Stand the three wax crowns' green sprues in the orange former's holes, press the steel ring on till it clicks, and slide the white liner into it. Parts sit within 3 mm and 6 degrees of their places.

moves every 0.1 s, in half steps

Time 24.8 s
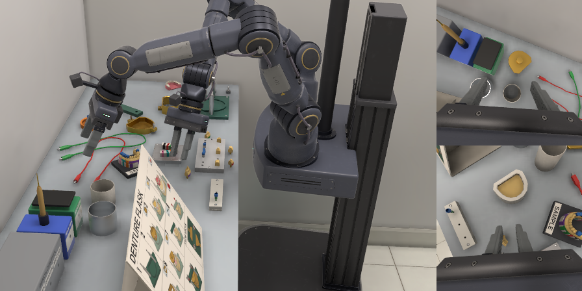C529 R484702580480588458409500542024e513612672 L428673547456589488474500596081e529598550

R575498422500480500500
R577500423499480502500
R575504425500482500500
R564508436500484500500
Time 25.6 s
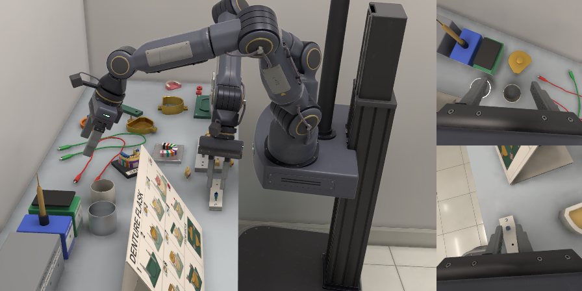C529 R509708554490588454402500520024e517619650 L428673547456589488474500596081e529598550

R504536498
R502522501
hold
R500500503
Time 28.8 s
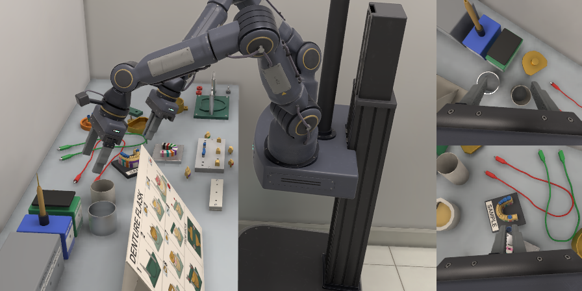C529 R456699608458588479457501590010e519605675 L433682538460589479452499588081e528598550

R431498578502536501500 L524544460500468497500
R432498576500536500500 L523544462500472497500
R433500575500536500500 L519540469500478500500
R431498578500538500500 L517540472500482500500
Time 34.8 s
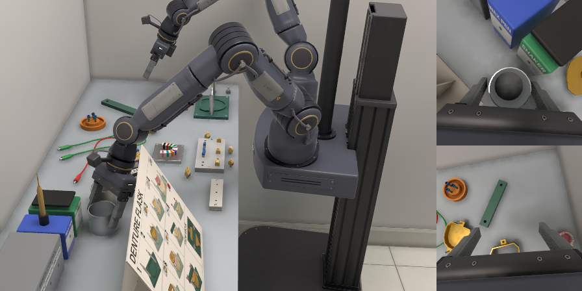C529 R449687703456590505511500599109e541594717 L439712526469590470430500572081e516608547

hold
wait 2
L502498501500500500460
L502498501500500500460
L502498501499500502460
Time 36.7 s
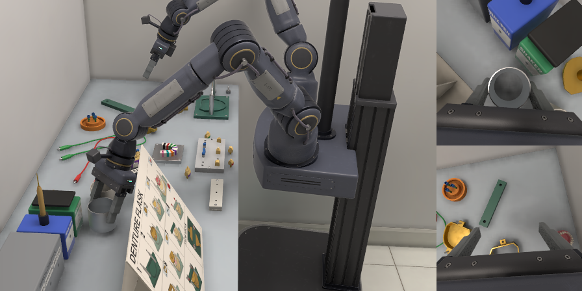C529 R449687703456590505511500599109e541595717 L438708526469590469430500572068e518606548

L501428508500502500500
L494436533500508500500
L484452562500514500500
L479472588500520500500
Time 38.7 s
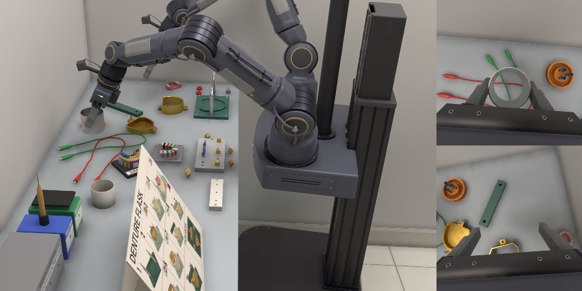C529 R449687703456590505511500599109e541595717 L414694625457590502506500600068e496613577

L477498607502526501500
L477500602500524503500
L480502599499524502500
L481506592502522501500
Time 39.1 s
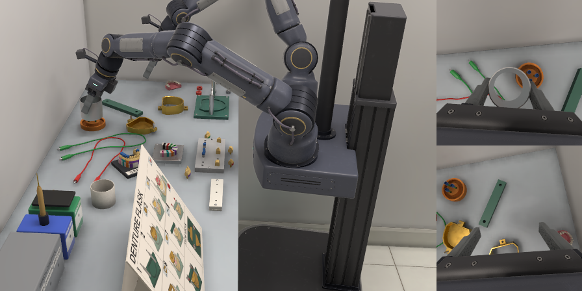C529 R449687703456590505511500599109e541594717 L408695647458590510524501597068e489622589

L482512580502520501500
L488520557502514501500
L494524533500508500500
L499516514
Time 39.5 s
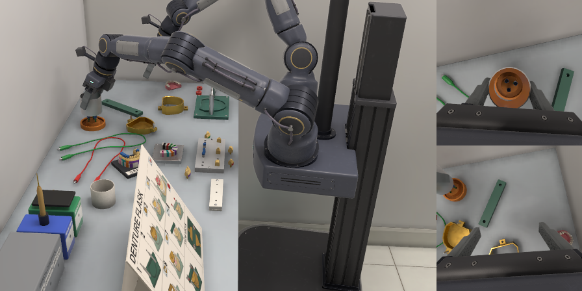C529 R449687703456590505511500599109e541594717 L405700660459590515535500594068e485631598

L502504504
hold
hold
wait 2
L501496496
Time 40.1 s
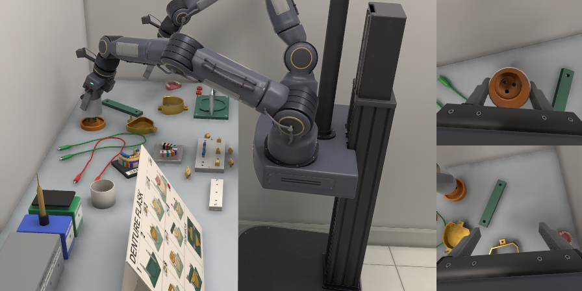C529 R449687703456590505511500599109e541594717 L405701661459590515535500594068e485632599

hold
hold
hold
L503512500
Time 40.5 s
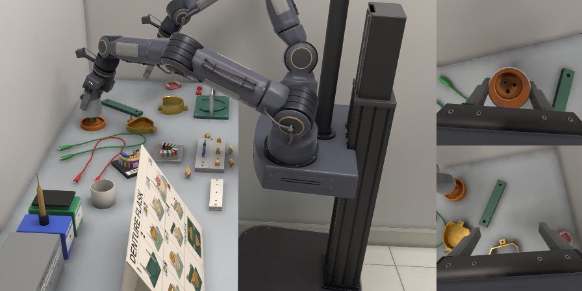C529 R449687703456590505511500599109e541594717 L405701661459590515535500594068e485632599

L504528501
L504536501
L503532500
L502526497
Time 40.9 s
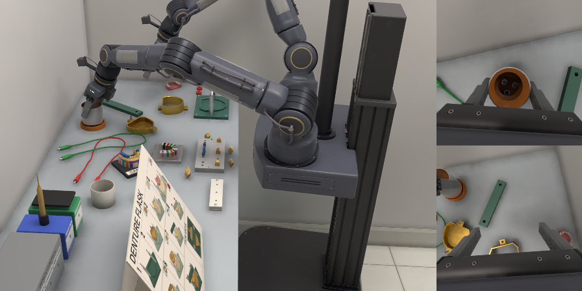C529 R449687703456590505511500599109e541594717 L405709661459590515535500594068e484634599

L502520497
L504518498
L504520498
L505528497
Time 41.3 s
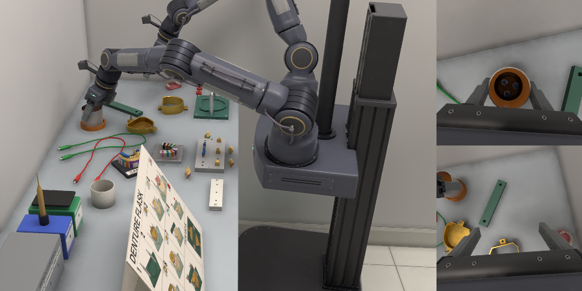C529 R450687703456590505511500599109e541594717 L405710661458589516535500594068e483635599

L508536496
L508538496
L507530498498502496500
R501498498 L505524497
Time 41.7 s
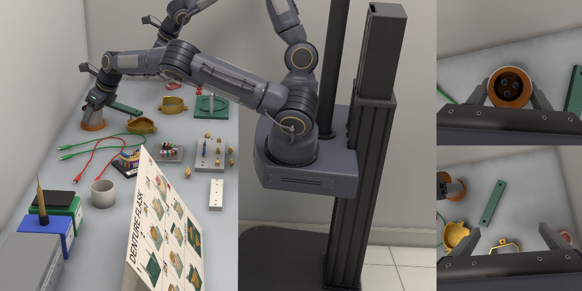C529 R449687703456590505511500599109e541595717 L406712661457589516535500594068e483636598

hold
L505522497498500496511
L505514497
L504504498
L504502498
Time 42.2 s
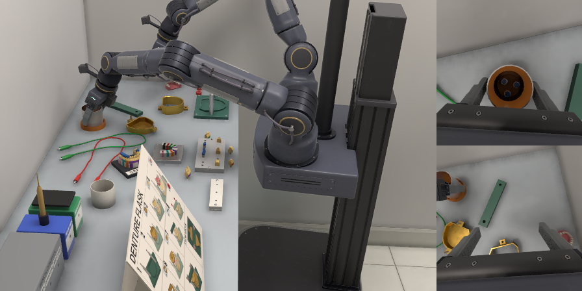C529 R449687703456590505511500599109e541595717 L406713661459590516535500594079e483636599

hold
hold
hold
hold
hold
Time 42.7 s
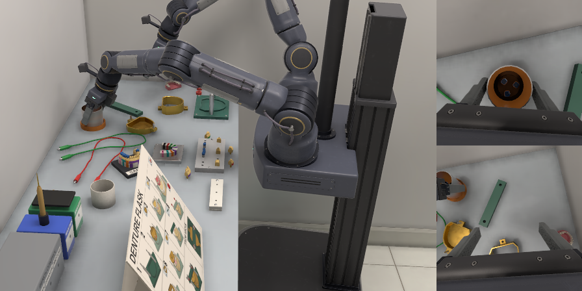C529 R449687703456590505511500599109e541594717 L406713661459590515535500594079e483636599

L500486500
L500472500
L500458500
L498452499
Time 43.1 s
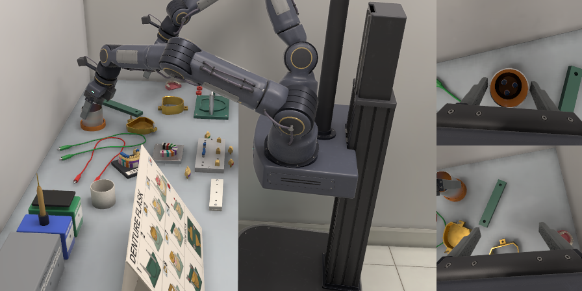C529 R449687703456590505511500599109e541594717 L405706661459590515535500594079e484634598

L498458499
L500470500
L502484501
hold
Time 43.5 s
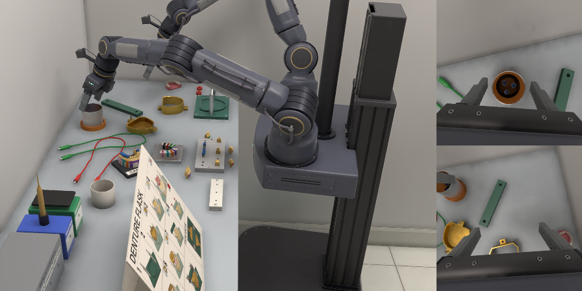C529 R449687703456590505511500599109e541594717 L405701661459590515535500594079e484632599

hold
hold
L501500498500500500479
hold
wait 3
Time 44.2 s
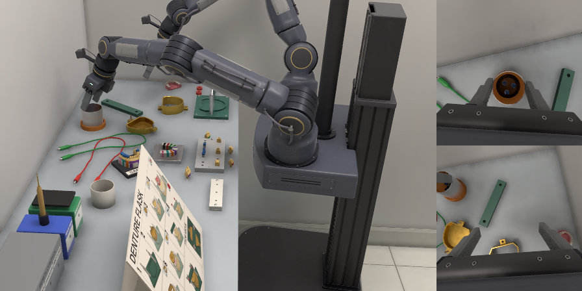C529 R449687703456590505511500599109e541594717 L405701661459590515535500594058e484632599

hold
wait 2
L503504500
L504510498
L504514498
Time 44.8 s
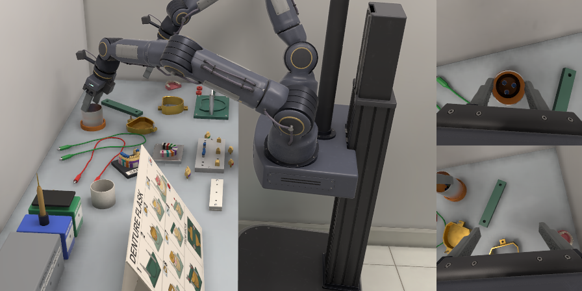C529 R449687703456590505511500599109e541594717 L405702661459590516535500594058e484633599

L504516498
L504524498
L505532497
L507540495
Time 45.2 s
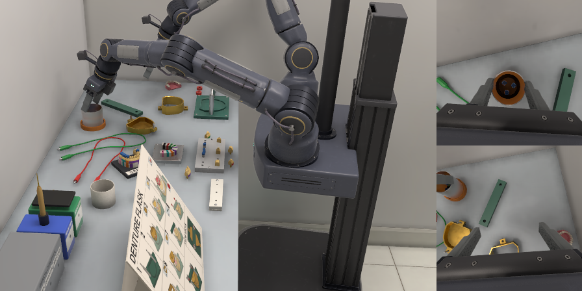C529 R450687703456590505511500599109e541594717 L405702661458589516535500594058e484632598

L507548495
hold
L508548496
hold
hold
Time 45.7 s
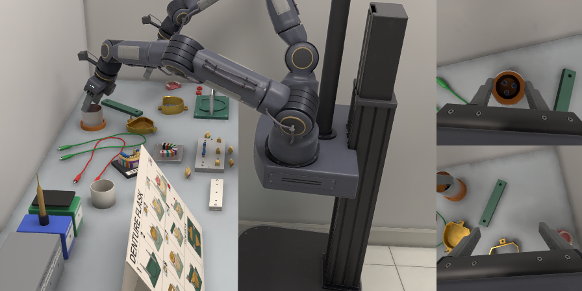C529 R450687703456590505511500599109e540595717 L405703661456588517535500594058e484632598

L505530497
L504514498
L503494500
L503478500e505490509
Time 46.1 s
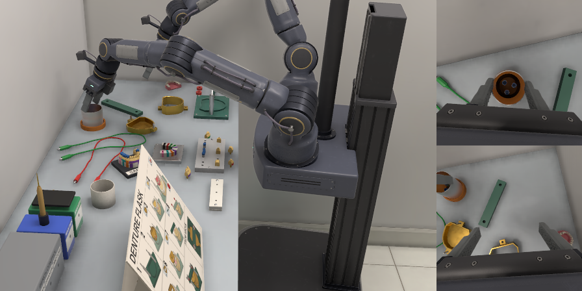C529 R449687703456590505511500599109e541595717 L405702661459590515535500594058e484633598

L503474500
hold
hold
hold
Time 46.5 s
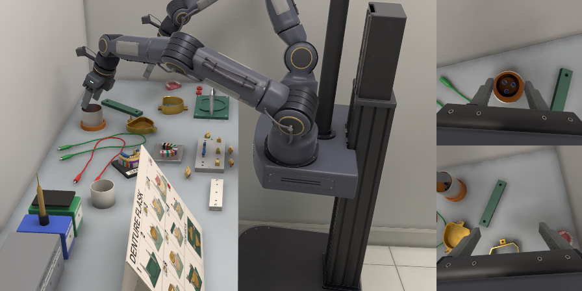C529 R449687703456590505511500599109e541594717 L405700661459590515535500594058e485631599

L506494479500498500464
L512488459500496500500
L519484431502492501500
L524484415500490503500
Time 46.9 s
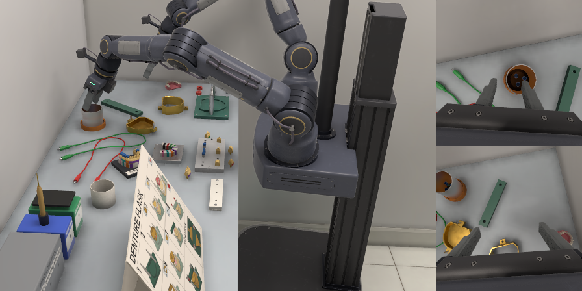C529 R449687703456590505511500599109e541594717 L407698653458590514532500595046e487626592

L528486400500490500500
L528494400500490500500
L529498396500488500500
L531500394500486500500
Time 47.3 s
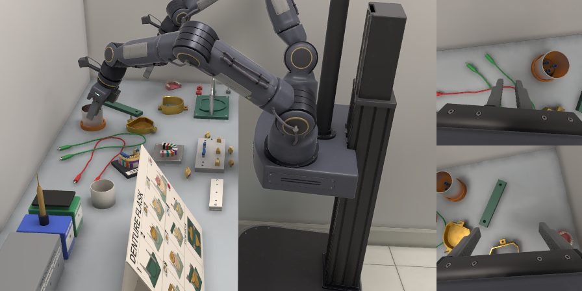C529 R449687703456590505511500599109e541594717 L414696628456589510523500597022e494616576

L532500392500486500500
L531500394500488500500
L531500394500488500500
L531502394500486500500
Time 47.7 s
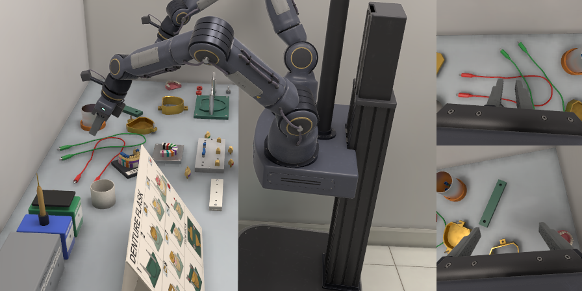C529 R449687703456590505511500599109e541594717 L420696605455589506513500599022e504609563

L529502396499486502500
L529500396499488502500
L529500396500488500500
L531502397500486500500
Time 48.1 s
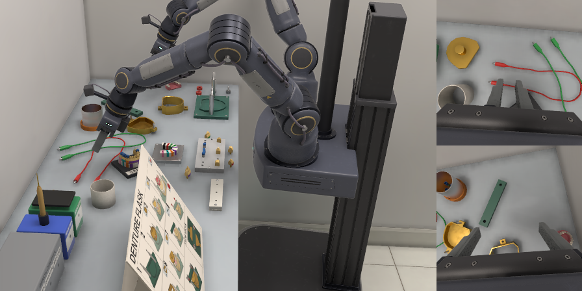C529 R449687703456590505511500599109e541594717 L426697585454589502505500600022e514605554

L531504397500486500500
L530508401500488500500
L525514410500490500500
L524516419499492502500
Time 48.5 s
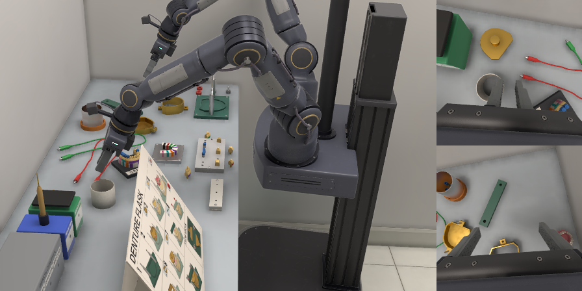C529 R449687703456590505511500599109e541594717 L432699563454589498496500600022e522603547

L519516438499494502500
L515514456500496500500
L509508476
L503500492500498500500
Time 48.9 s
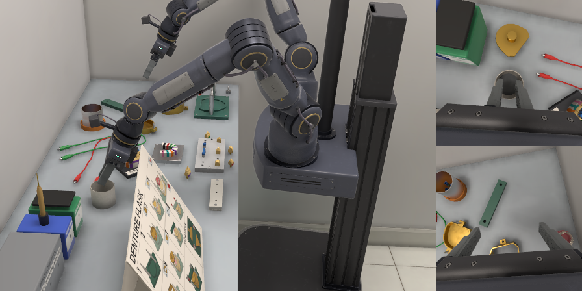C529 R449687703456590505511500599109e541594717 L435702553454588497493500600022e525604544

hold
hold
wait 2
L503498502
L502498504
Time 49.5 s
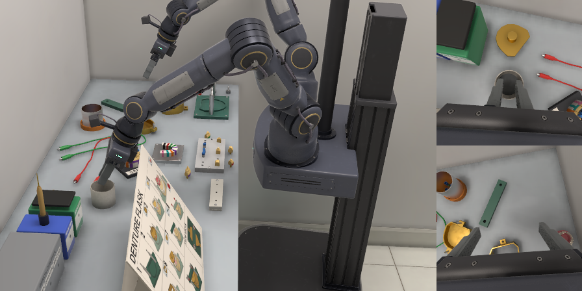C529 R449687703456590505511500599109e541594717 L435702553454588496492500600022e525604544

hold
hold
hold
L502512501
L500526500
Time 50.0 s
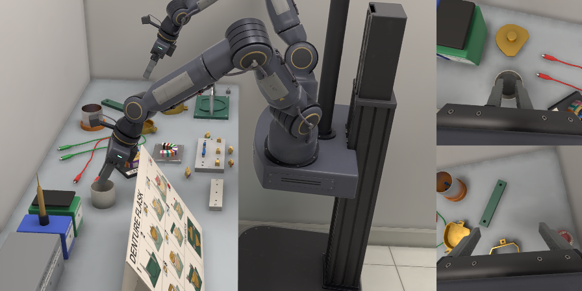C529 R449687703456590505511500599109e541594717 L434703553454588496492500600022e524604544

L500530500
L502524501
L504516501
hold
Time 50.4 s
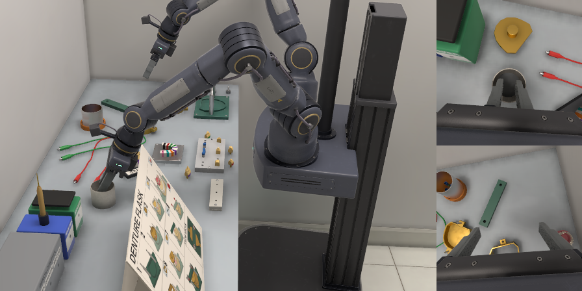C529 R449687703456590505511500599109e541594717 L434709553454588496492500600022e521606544

hold
hold
L500498500500500500517
hold
hold
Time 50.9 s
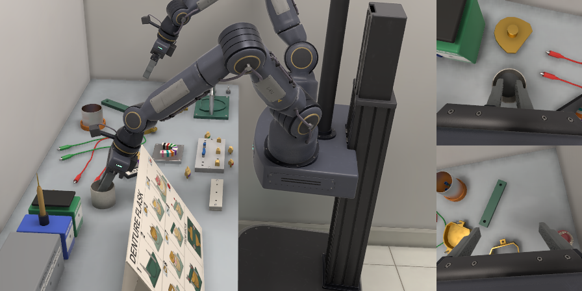C529 R449687703456590505511500599109e541594717 L434709553454589496492500600023e521607544

hold
hold
hold
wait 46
L503478502
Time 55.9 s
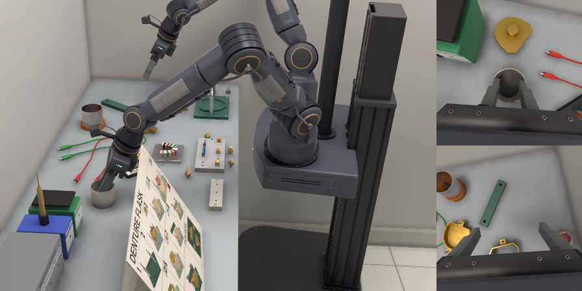C529 R449687703456590505511500599109e541594717 L434709553454589496492500600035e521607544

L501458508
L495448529500504500500
L488446554500506500500
L480458576500508500500
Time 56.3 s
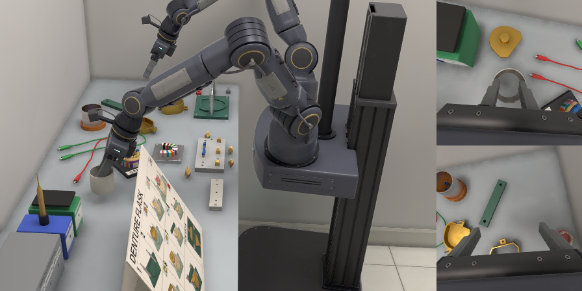C529 R449687703456590505511500599109e541594717 L433699559454589497494500600035e524603546

L478470592500510500500
L477482599500512500500
L476486601499512502500
L474486600500510500500
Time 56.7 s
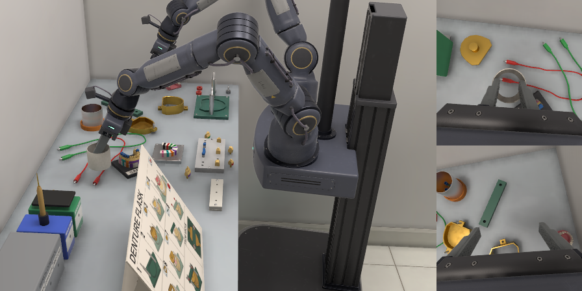C529 R449687703456590505511500599109e541594717 L427694580453588501503500600035e517603552

L475486603500510500500
L475486603500510500500
L476488604500512500500
L476488601502512501500
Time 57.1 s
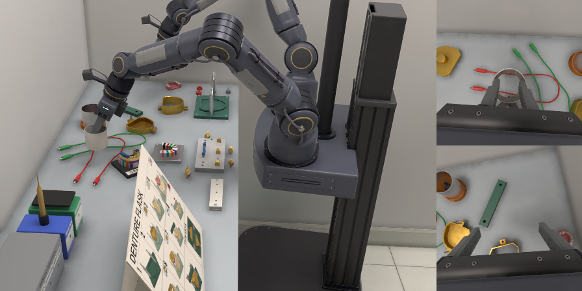C529 R449687703456590505511500599109e541594717 L422692602454589505510500599035e508606561

L475486603502512501500
L476486601499510502500
L476486604499510502500
L476486598500510500500
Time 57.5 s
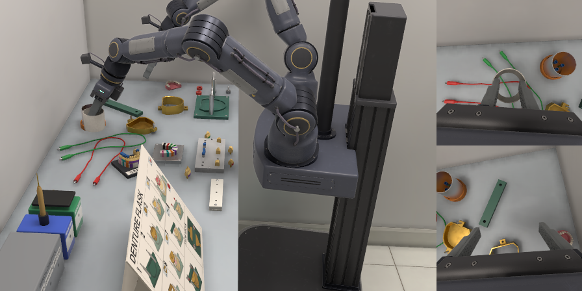C529 R449687703456590505511500599109e541594717 L416689625454589508519501598035e499611572

L476486598502512501500
L476488601502512501500
L478492595500510500500
L479500588500508500500
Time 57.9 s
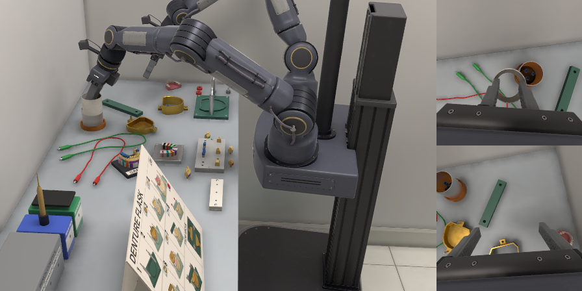C529 R449687703456590505511500599109e541594717 L410687646456589512527500596035e491618586

L482506578502508501500
L486514556
L492520539
L497514520
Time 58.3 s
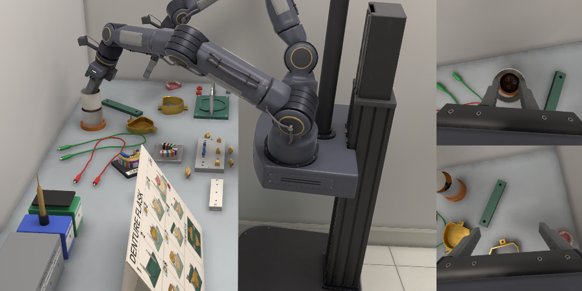C529 R449687703456590505511500599109e541594717 L407690660456589514530500595035e487625596

L499504507
hold
L501498498500502500500
hold
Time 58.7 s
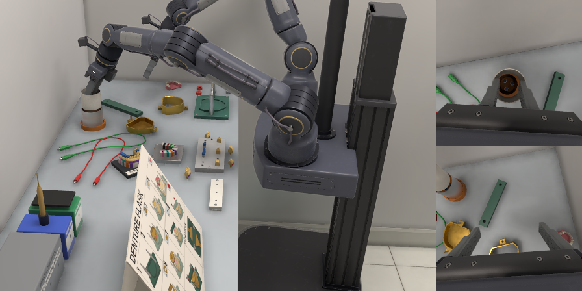C529 R449687703456590505511500599109e541594717 L406691661456589514531500595035e487626597

hold
hold
hold
L502498497
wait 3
L501500498
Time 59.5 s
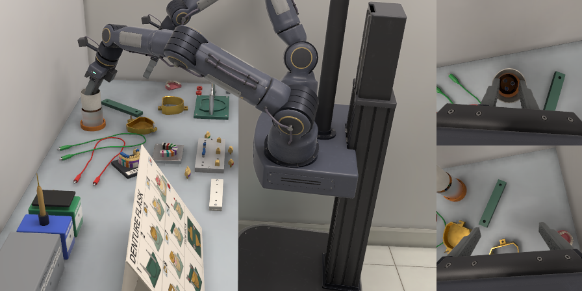C529 R449687703456590505511500599109e541594717 L406691660456589514531500595036e487626597

L501504498
L501506498
L503508500
L503510500
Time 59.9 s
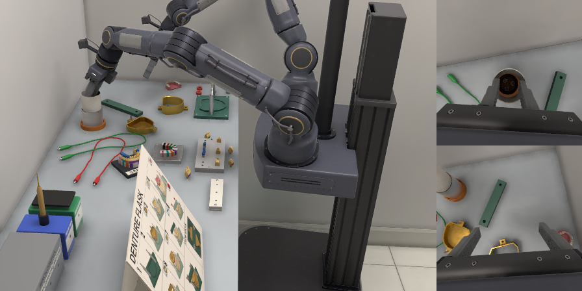C529 R449687703456590505511500599109e541594717 L406693661456589514531500595036e487627597

L501510498
L501510498
L501510498
L502510497
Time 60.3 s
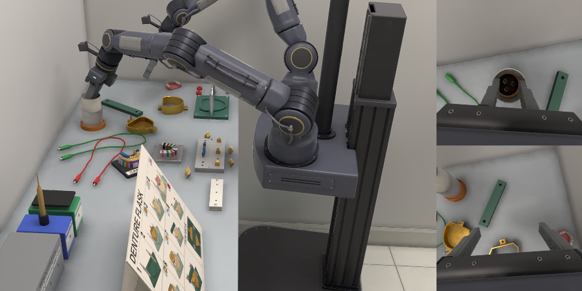C529 R449687703456590505511500599109e541594717 L406695661456589515531500595036e486627597

L502510497
L501510498
L503512500
L503510500e501502508
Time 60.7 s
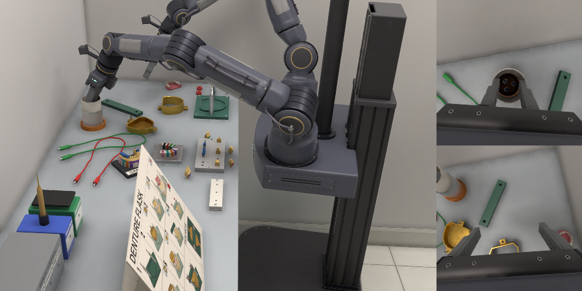C529 R449687703456590505511500599109e541594717 L406698660456589515531500595036e486628597

L501510498
L501508498
L502510497
L502510497
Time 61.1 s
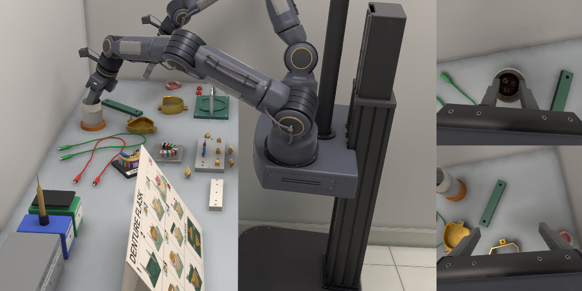C529 R449687703456590505511500599109e541595717 L406700660456589515531500595036e486629598

L501512498
L501510498
L501510498
L503510500
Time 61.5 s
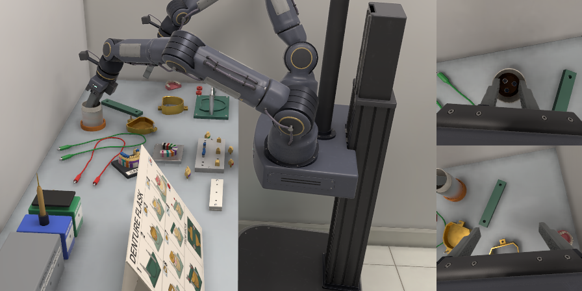C529 R449687703456590505511500599109e541595717 L406702660456589515531500595036e486630598

L503510500
L501510498
L501510498
L501510498
